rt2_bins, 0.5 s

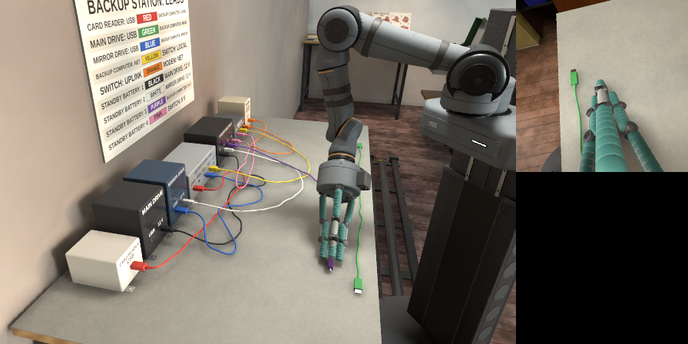R 492 81 29, 43 61 -67, 90 -23 37, 24. Base. Camera 900 618 552, -35 -82 -45, -92 39 1

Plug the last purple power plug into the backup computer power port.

0 128 128 121 128 128 128 207 128 128 128
